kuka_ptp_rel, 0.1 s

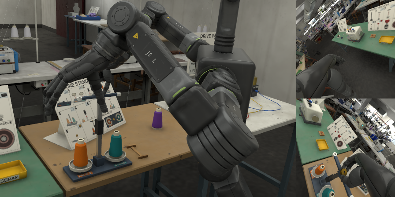R joints 121 23 -109 118 -104 80 -73, 421 -48 337, 1 0 -100, 98 -19 1, 16, tips 15 32 124, 24 63 125, 6 62 125, -9 40 61, -21 39 55. L joints 115 91 -74 121 84 -99 43, 332 432 453, 0 -1 -100, -96 -29 1, 96, tips 15 12 123, 21 -106 124, 4 -106 125, -13 -107 122, -28 -104 102. Torso joints 379. Base. Camera 93 1070 711, 12 -94 -32, -99 -15 7

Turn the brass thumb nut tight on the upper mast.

R: PTP_REL {A1 -0.03, A2 -3.51, A3 -0.58, A4 -3.76, A5 4.64, A6 4.51, A7 8.64}
R: GRIP(0.6)
R: SET_ring({ring_x -0.9, ring_y 0.0, ring_z -1.8})
R: SET_little({little_x -0.5, little_y -0.1, little_z -1.5})
L: PTP_REL {A1 -0.02, A2 0.01, A3 -0.02, A4 0.09, A5 -0.02, A6 0.03, A7 0.07}
